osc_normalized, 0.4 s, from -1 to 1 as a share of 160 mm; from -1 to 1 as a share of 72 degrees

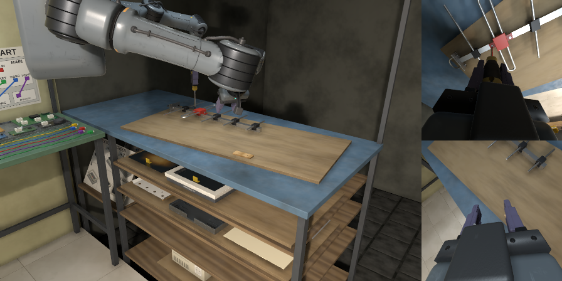R 501 91 211, 0 71 -71, 100 0 0, 50. L 535 635 195, 0 -1 -100, -8 -100 1, 33. Base. Camera 66 -1032 568, 29 88 -38, 95 -32 0

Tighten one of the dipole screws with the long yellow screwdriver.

[0.000, 0.000, 0.000, 0.000, 0.000, 0.000, -0.07, -0.006, 0.003, -0.004, 0.003, -0.001, 0.661, 0.51, 0.000, 0.000, 0.000]
